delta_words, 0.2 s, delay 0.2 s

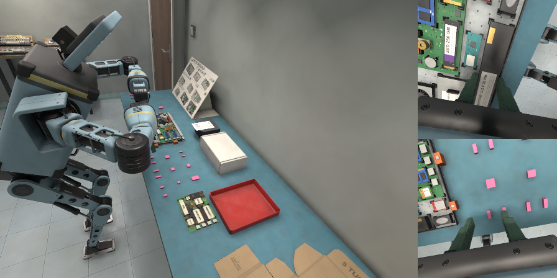R -217 636 801, 15 99 9, 43 1 -90, 51. L -318 680 1032, 0 100 1, -90 0 -43, 35. Base. Camera 713, 5 58 81, 100 -9 0

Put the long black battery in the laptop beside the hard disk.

R right 0 L right 1 down 5 near 1 close 10 B500500500
